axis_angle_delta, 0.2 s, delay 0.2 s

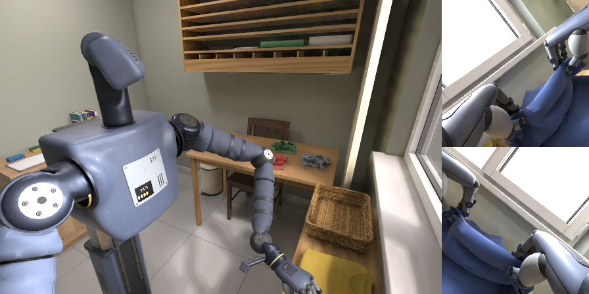R 544 -69 111, 56 13 -82, 80 19 57, 4, tips 14 30 124, 21 50 126, 2 49 126, -13 48 122, -27 49 110. L 547 94 111, 52 -25 -82, -74 35 -58, 1, tips 19 -32 124, 21 -50 125, 2 -48 126, -12 -47 122, -27 -88 110. Base. Camera 538 -355 788, -45 81 -39, 88 47 -3

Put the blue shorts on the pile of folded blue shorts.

right position: -1.4 -0.3 -1.6; rotation: 0.34 -0.76 0.55 1.5; gripper: 0.0; thumb: 0.5 3.2 -1.3; index: -0.2 -2.1 -0.9; middle: 0.3 -1.1 -0.6; ring: 0.0 -0.1 -0.1; little: 0.0 0.0 0.0
left position: -1.4 -0.1 -1.5; rotation: -0.19 -0.39 0.90 2.5; gripper: 0.0; thumb: -0.1 -2.8 -1.2; index: -0.2 1.9 -0.9; middle: 0.3 0.9 -0.5; ring: 0.0 0.0 0.0; little: 0.0 -0.1 0.0
base: 0.0 0.0 0.0
